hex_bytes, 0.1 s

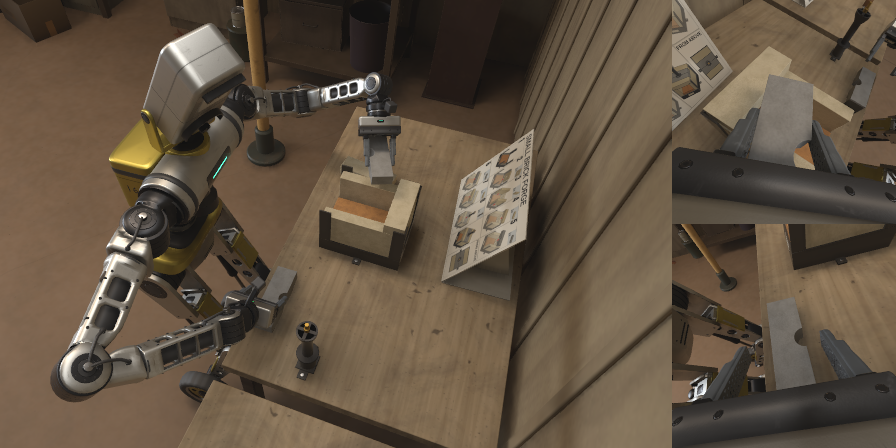R -140 1086 644, 26 62 74, 95 0 -33, 83. L 151 949 989, 4 65 -76, -100 0 -6, 57. Base. Camera 1193, 3 78 63, 100 -3 0

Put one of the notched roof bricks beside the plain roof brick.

8008008008008008003EF87F8288A77557F0892936800800800
